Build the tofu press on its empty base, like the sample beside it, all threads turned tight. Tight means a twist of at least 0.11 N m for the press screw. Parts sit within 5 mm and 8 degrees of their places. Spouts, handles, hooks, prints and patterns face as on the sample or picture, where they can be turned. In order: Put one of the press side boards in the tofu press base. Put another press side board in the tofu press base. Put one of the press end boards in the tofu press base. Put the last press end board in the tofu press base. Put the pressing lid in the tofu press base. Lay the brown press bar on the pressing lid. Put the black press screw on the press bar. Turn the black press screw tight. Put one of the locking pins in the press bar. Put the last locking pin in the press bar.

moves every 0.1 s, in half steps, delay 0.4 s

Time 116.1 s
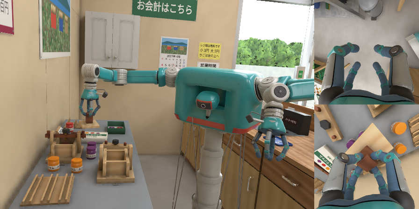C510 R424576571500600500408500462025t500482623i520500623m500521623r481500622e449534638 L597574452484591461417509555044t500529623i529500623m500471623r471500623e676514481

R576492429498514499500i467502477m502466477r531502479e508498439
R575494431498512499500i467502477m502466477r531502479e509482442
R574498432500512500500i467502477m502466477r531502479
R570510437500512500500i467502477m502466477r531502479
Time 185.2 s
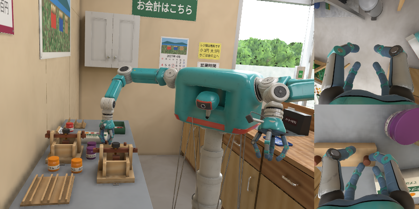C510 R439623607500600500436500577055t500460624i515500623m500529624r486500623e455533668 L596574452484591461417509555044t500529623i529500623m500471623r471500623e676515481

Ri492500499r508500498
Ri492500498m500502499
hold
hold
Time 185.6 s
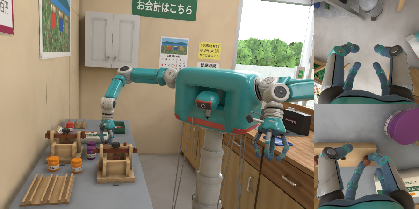C510 R439623607500600500436500577071t500455623i513500626m500540624r488500626e455533668 L597574452484591461417509555044t500529623i529500623m500471623r471500623e676515481

R500484500
R500464500
R500440500
R501424498
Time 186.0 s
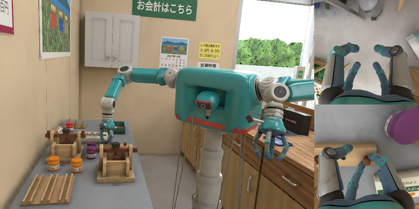C510 R439623607500600500436500577075t500455623i513500627m500544623r488500627e455532668 L597574452484591461417509555044t500529623i529500623m500471623r471500623e676515481

R500414491500496500500e504456504
R501412476500490500500
R501432453500482500500
R505458433501474498500
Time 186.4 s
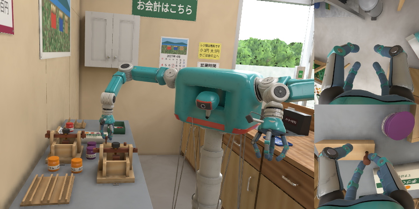C510 R439614607500600500436500577076t500455623i513500627m500544623r488500627e456529669 L596574452484591461417509555044t500529623i529500623m500471623r471500623e676515481

R502472416500468500500
R503480410500464500500
R504482408500462500500
R504480408500462500500
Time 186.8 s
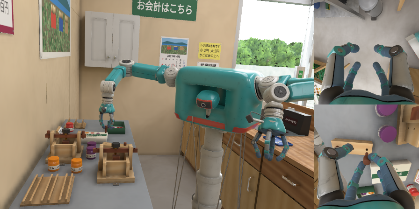C510 R439598600500600500428500570076t500455623i513500627m500545623r488500627e456522668 L597574452484591461417509555044t500529623i529500623m500471623r471500623e676514481

R504480408500462500500
R504482408499464502500e491510415
R504482408499462502500
R503480410501462503500
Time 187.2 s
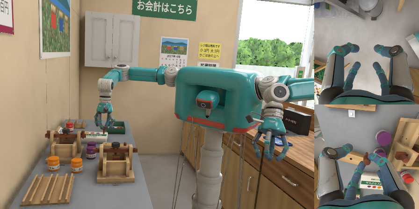C510 R439594580501600500412501548076t500455623i513500627m500545623r488500627e451529653 L597574452484591461417509555044t500529623i529500623m500471623r471500623e676514481

R504480408502464501500
R504484408500464500500
R505494411499462502500
R503506419499466502500
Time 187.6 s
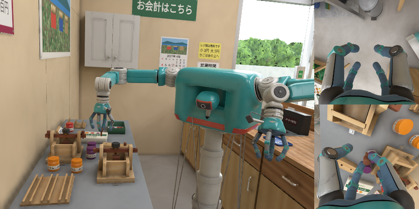C510 R440590560500600500402500521076t500455623i513500627m500545623r488500627e449532634 L596574452484591461417509555044t500529623i529500623m500471623r471500623e676515481

R502528438500474500500
R503542463500484500500
R501530485
R499504497499498502500
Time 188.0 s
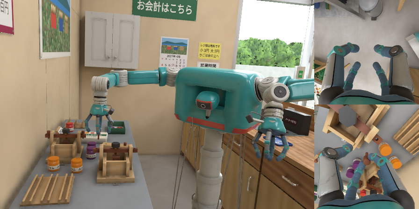C510 R441589540500600500400500493076t500455623i513500627m500545623r488500627e452533614 L596574452484591461417509555044t500529623i529500623m500471623r471500623e676514481

R501478503
R501464503
R502472501
hold
